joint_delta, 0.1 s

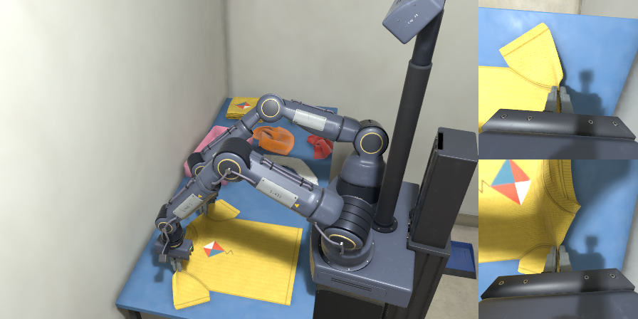R joints -11 80 13 55 -40 58 -57, 596 3 49, 0 -1 -100, 99 10 0, 5. L joints -5 64 -27 75 7 41 84, 568 267 49, 0 0 -100, 100 10 0, 5. Torso joints 571. Base. Camera 28 1018 1159, 30 -74 -60, -93 -36 -3

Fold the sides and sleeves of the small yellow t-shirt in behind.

R494456503542506508511502 L480461491530495514502501 B500500500
